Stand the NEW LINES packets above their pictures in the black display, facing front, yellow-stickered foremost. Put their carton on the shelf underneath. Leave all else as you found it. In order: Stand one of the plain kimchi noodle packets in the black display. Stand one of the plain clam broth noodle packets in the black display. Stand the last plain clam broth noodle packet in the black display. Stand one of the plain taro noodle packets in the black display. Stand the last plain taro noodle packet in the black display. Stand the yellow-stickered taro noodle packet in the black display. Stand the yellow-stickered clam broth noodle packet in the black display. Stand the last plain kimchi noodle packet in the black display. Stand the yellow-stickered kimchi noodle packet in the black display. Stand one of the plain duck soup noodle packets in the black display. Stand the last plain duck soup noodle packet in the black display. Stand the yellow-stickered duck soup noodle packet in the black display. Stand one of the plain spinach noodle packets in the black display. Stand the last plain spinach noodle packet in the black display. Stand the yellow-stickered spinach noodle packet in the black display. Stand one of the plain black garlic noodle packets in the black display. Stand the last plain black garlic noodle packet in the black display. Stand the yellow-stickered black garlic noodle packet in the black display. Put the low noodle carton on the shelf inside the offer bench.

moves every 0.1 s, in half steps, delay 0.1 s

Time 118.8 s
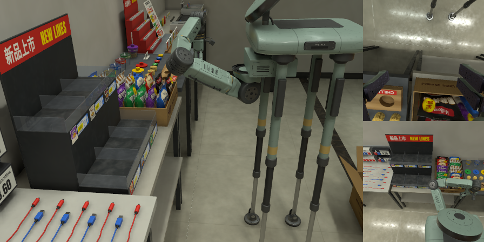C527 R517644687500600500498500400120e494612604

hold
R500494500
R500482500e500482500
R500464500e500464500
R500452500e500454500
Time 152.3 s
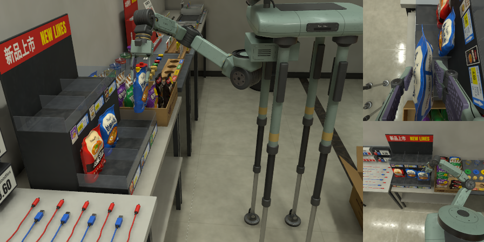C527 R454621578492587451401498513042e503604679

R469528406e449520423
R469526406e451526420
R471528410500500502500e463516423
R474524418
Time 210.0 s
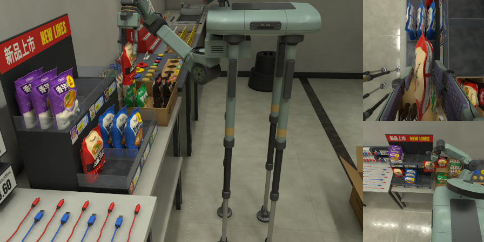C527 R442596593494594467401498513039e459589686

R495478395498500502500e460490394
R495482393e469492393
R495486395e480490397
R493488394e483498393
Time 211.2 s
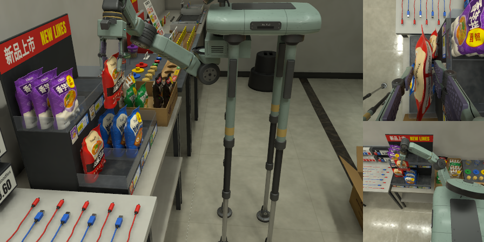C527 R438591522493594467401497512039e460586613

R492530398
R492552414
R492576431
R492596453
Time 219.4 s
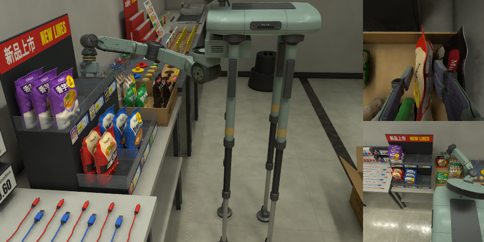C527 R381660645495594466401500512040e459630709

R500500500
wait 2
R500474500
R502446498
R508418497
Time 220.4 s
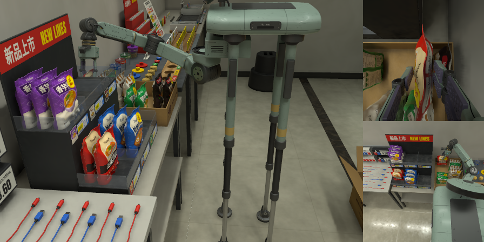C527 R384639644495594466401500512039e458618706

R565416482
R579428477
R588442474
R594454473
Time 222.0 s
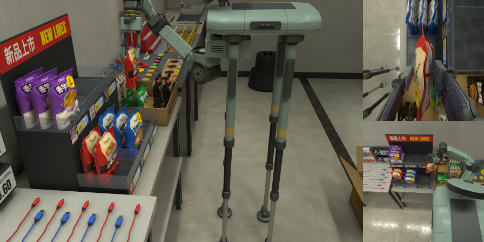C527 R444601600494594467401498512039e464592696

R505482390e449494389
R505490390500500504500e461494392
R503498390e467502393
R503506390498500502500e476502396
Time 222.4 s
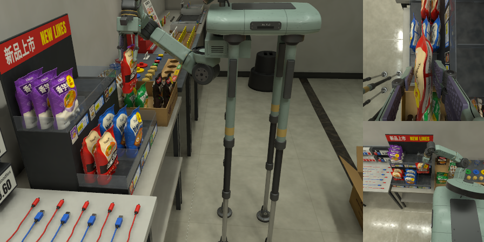C527 R445598577493594467401497512039e452590672

R503512392e482510401
R503510390498500502500e487512394
R503508390e498504397
R501506391
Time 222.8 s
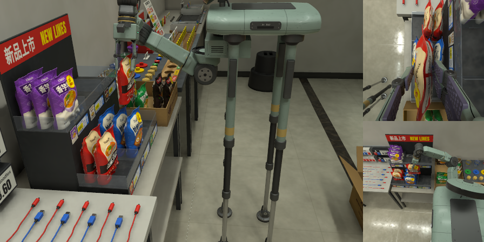C527 R446599552493594467401497512039e448591648

R501502391e517502395
R502500387e524512386
R501500389498500504500e535506391
R503496392
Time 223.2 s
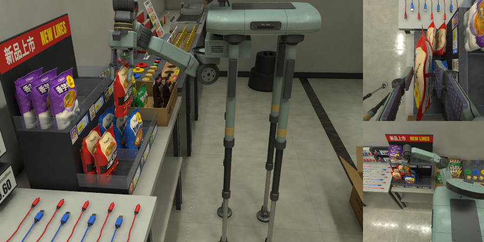C527 R446600528493594467401497512039e452591624

R503494392
R501514405
R499542425
R496574453
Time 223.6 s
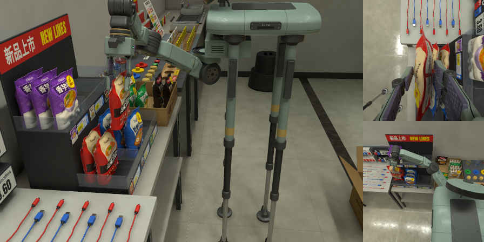C527 R448601505492594467401496512039e464591601

R494596479500500502500
R495604493
R496594500
R498570500
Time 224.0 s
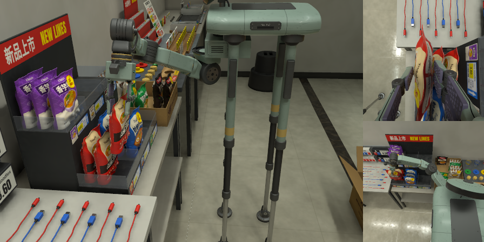C527 R447619499490594467401494512039e458600601

R500544500
R500522502
R500506502
hold
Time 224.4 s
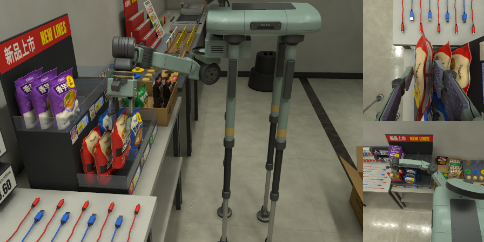C527 R447631498491594467401494512039e454605603

hold
hold
R500520498
R498542496
R497556494500498500500
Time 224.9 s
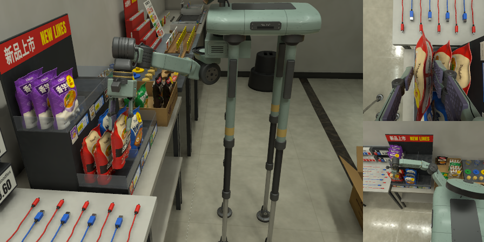C527 R447632498491594467401494512039e453606604

R497558496
R498548498
R496538498
R498524500
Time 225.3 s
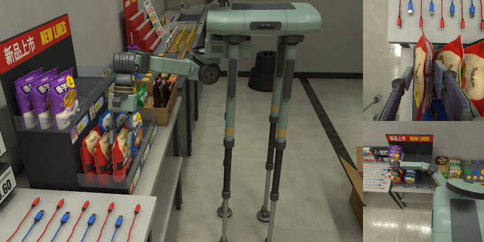C527 R446644497491594467401494511039e450611605

R498510500500500500510
R500500500500500500506
R500500500
hold
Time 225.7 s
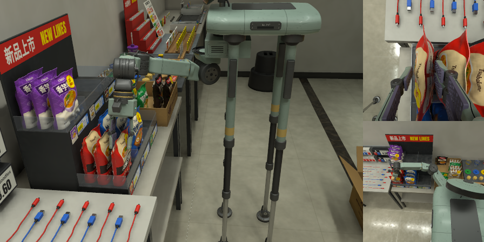C527 R446647497491594467401494511045e450613605

hold
hold
R502480514
R504456531
R509436545e490478533
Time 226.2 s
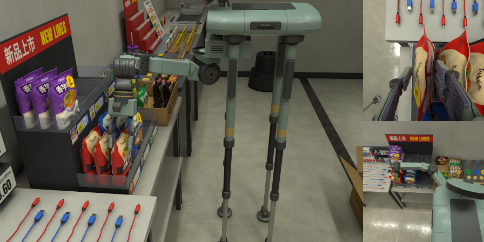C527 R446646498491594467401495511045e450612606

R509428558e489472543
R507434573500498500500
R504446587
R498466597498500498500
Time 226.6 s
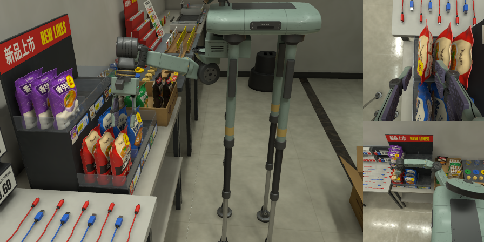C527 R448631511491594466401494511045e447606616

R493484604498500498500
R493494608498500498500
R493494606498500498500
R493494606498500498500e486520599
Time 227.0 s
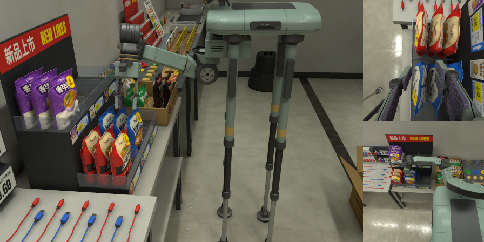C527 R447626533491593464401495511045e441605637

R493494608498500498500e490526598
R493496608498500500500e496528598
R493494608498500500500
R493494606498500498500
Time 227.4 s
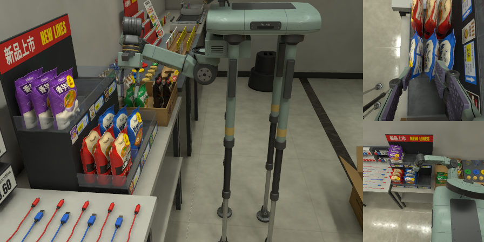C527 R446625556491592461401495511045e440610659

R493494606498500498500
R489496607
R487496609498500498500
R485498607498498498500e540522600
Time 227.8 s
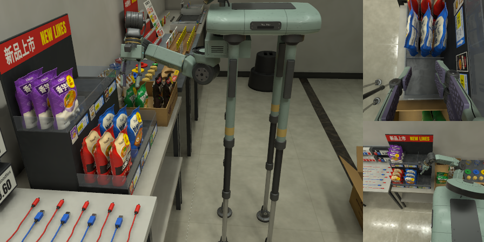C527 R445623579491591459401495512045e443616680

R481500607498498500500e547524598
R477502604496500500500e555522593
R474504602496500498500e562520590
R468506601496500498500e557528575
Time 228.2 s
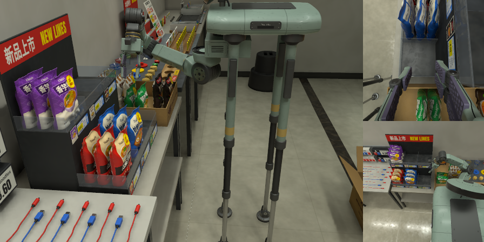C527 R441623602491589456401496511045e454622701

R464508600e564520572
R460512598496500500500e565518564
R456512597496500500500e565514558
R452514595496500500500e551520542
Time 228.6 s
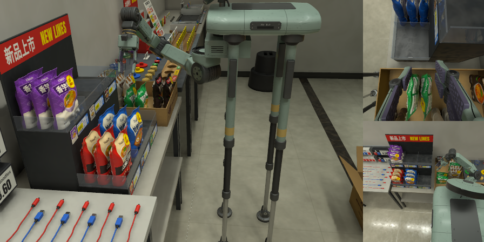C527 R433625627492588453401497511045e471628720

R449516591496500500500e546512534
R443520588496500500500e543508529
R439522587496502500500
R438522583496502500500e521506513
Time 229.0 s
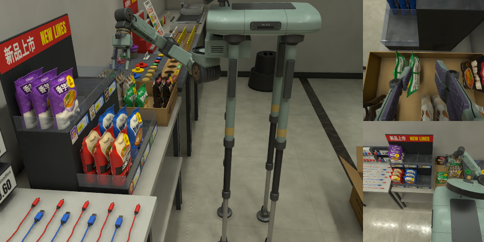C527 R423628644493586450401498511045e478630725

R434524581e519496510
R434524577496500502500e504500502
R433526574496500502500
R428528576496502500500
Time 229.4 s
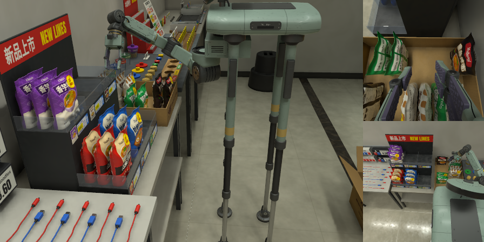C527 R409633662493584446401499512045e481631727

R431526572496502500500e485486490
R435524569496500502500e483482488
R440520563498500502500e476488483
R452518549498502502500
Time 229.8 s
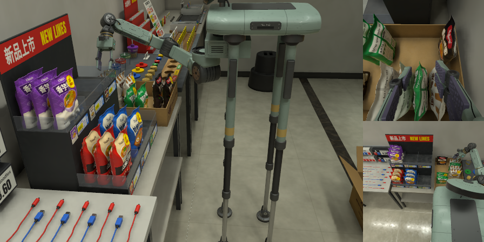C527 R394639679493582443401500512045e478631725

R464512534
R482508516
R494502503
R498500498500500500500
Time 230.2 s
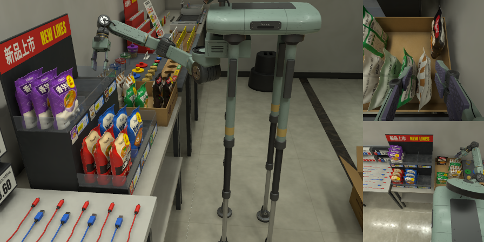C527 R387642687493581442401500512045e473630722

R500498498
R500502498
R500522500
R500544500
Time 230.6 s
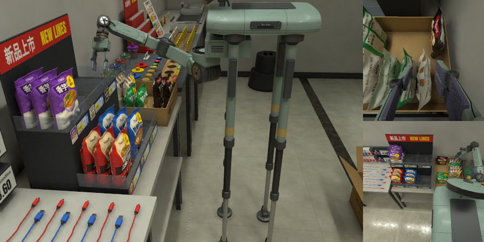C527 R387642687493581441401500512045e473630722

R500560500
R500560500
R500556500
R502546498
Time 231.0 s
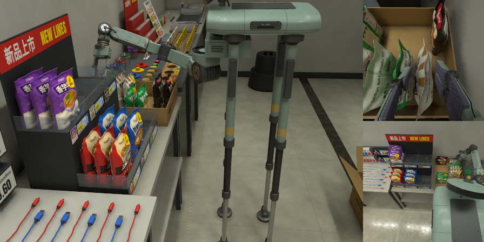C527 R387653687493581442401500512045e475637724

R502530500
R500516500
hold
hold
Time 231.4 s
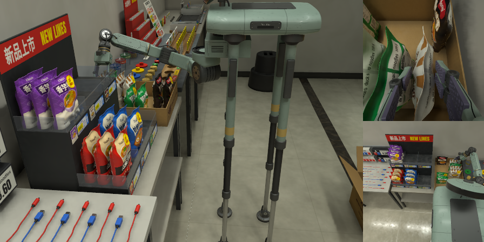C527 R387660687492581441401500512046e476641725

R500500500500500500493
hold
hold
hold
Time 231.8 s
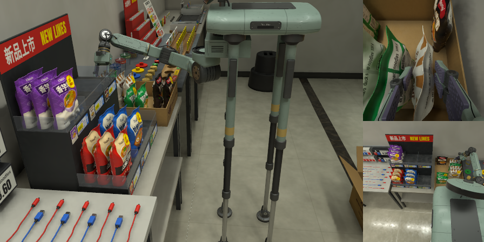C527 R387661687492581441401500512043e476641725

R502496500
R502474500
R500444500
R500416498
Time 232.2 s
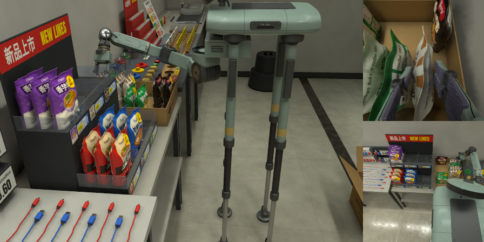C527 R387657687493581441401500512041e476640725

R501402494
R503392488
R506394481e492424483
R507394473e496416479
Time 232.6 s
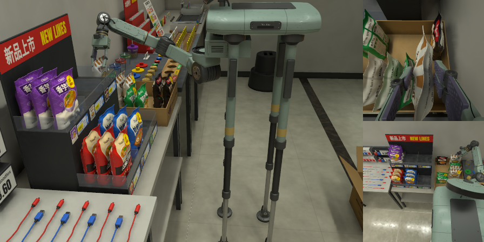C527 R387635685493581442401500512041e473628722

R510396465
R514398453500500502500
R517406446
R520412436500500502500
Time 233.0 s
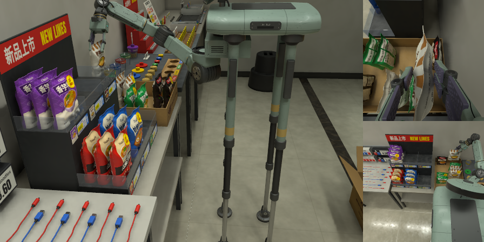C527 R390613676492581442401499512041e472612717

R521418428
R522426422500498502500
R524432416
R523440412500500502500
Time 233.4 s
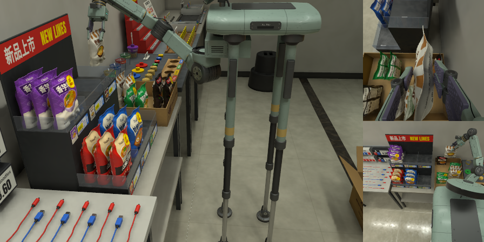C527 R394596660491581442401498512041e470602711

R521444408
R520448402500500504500
R516456399
R512464397500500504500
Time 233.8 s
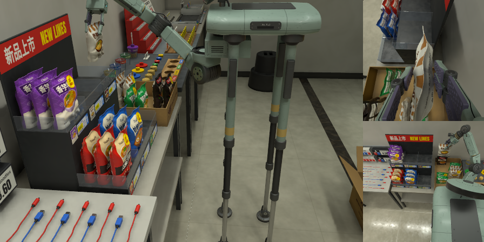C527 R399584640490581443401496512041e468594703

R509470394e476480451
R505476390e467490444
R501482391500500504500e457500436
R497488391e462502435
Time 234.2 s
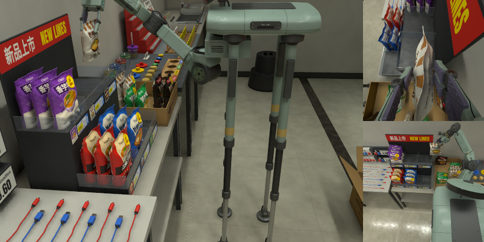C527 R400578616489581443401494512041e463589692

R495494389500500504500e460506429
R493500388e467502425
R491504390498502504500e469506426
R491504390e472506418
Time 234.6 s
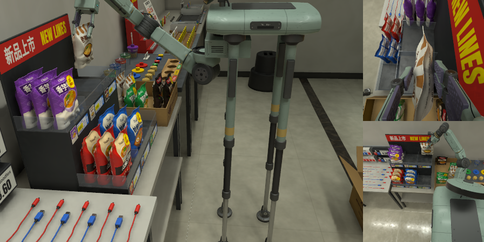C527 R399577592487581443401492512041e454589676

R491506390500500504500e480500415
R489506390e485500410
R489504394500500504500e489504406
R490506396500500504500e497500405
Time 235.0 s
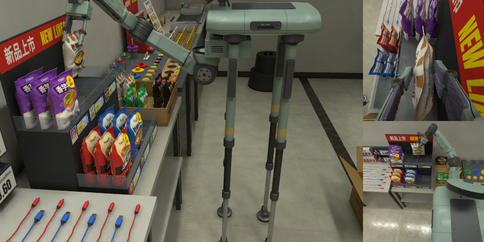C527 R396578565485581443401490512041e448590651

R491506404500502504500
R493504423
R494502447
R495502475500500502500
